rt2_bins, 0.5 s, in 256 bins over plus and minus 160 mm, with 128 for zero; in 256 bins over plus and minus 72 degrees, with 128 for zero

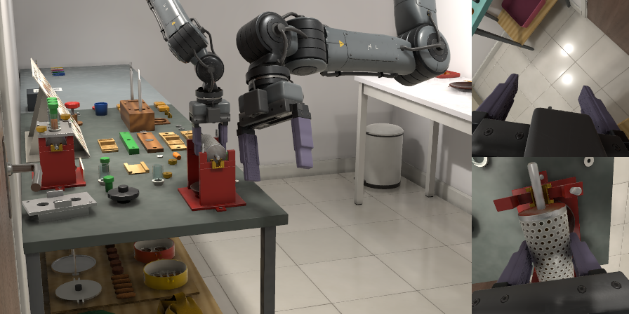R 258 -163 132, 0 -1 -100, -96 28 0, 55. L 527 493 289, 18 44 -88, 29 -88 -37, 94. Base. Camera 1136 1326 593, -52 -81 -27, -84 54 0

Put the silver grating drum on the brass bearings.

0 128 128 118 128 128 128 133 128 128 128 128 128 128 0 128 128 128
